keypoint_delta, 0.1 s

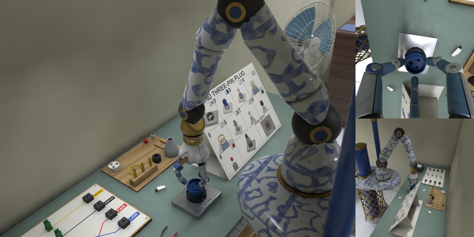R -1 704 799, -1 100 -2, -47 1 88, 50, tips 0 -32 146, 30 17 147, -28 16 146. Base. Camera 795, -4 51 86, 100 8 0

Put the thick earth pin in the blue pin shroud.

R501489501503500492495501507t500495500i502501500m497502500 B500500500
